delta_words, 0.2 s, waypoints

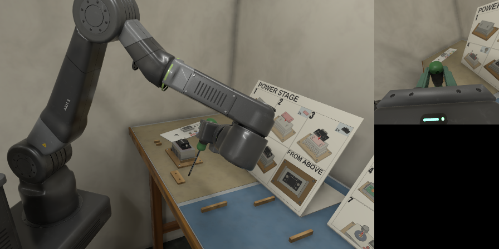R 68 311 695, -21 23 95, 94 31 13, 33. Camera 518, 0 40 92, 100 -1 0

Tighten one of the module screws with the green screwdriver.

R left 6 up 3 away 12 tipaway 7 ccw 2 tipright 10 close 3
